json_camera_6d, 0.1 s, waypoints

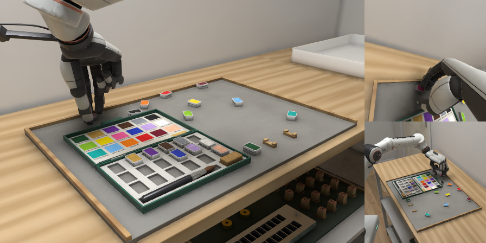R -203 -25 795, 6 89 45, -1 -45 89, 30, tips 21 41 176, 34 92 178, 9 92 178, -14 57 94, -30 56 84. Base. Camera 339, -1 -91 -41
{"arm": {"position": [-0.203, -0.025, 0.795], "rotation": [-0.998, 0.056, 0.016, -0.010, -0.447, 0.895], "gripper": 0.030, "thumb": [0.021, 0.041, 0.176], "index": [0.034, 0.092, 0.178], "middle": [0.009, 0.092, 0.178], "ring": [-0.014, 0.057, 0.094], "little": [-0.030, 0.056, 0.084]}, "base": [0.000, 0.000, 0.000]}

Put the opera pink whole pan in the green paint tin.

{"arm": {"position": [-0.200, -0.030, 0.790], "rotation": [-0.999, 0.050, 0.021, -0.004, -0.451, 0.892], "gripper": 0.030, "thumb": [0.021, 0.040, 0.176], "index": [0.034, 0.092, 0.179], "middle": [0.009, 0.092, 0.178], "ring": [-0.014, 0.057, 0.094], "little": [-0.030, 0.056, 0.084]}, "base": [0.000, 0.000, 0.000]}
